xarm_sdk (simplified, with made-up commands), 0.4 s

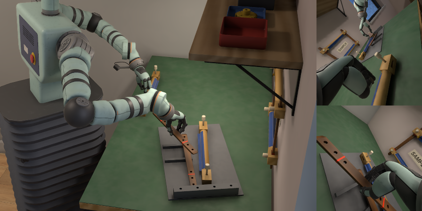R 298 -464 90, 1 6 -100, 100 2 1, 17, tips 13 25 104, 20 54 105, 5 54 105. L 367 -118 59, 3 -25 -97, -12 96 -26, 0, tips 18 -37 68, 15 -39 104, 5 -37 63. Base. Camera -465 -1656 1084, 43 73 -53, 86 -51 -1
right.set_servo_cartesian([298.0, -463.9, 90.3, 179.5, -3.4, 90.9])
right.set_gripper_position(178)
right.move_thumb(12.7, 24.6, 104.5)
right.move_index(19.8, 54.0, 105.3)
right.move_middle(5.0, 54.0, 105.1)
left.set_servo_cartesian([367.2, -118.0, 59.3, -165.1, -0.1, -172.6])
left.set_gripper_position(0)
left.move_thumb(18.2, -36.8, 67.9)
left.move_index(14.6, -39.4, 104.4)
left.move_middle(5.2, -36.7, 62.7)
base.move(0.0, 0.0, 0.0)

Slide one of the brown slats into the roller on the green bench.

right.set_servo_cartesian([355.6, -398.0, 99.9, 179.4, -2.3, 108.4])
right.set_gripper_position(21)
right.move_thumb(14.7, 46.2, 96.5)
right.move_index(18.2, 42.5, 101.5)
right.move_middle(4.6, 43.5, 101.0)
left.set_servo_cartesian([367.4, -118.3, 51.8, -164.8, -0.1, -172.7])
left.move_thumb(18.4, -37.7, 68.3)
left.move_index(14.3, -40.6, 104.7)
left.move_middle(5.1, -36.4, 62.9)
base.move(0.1, 0.0, 0.0)
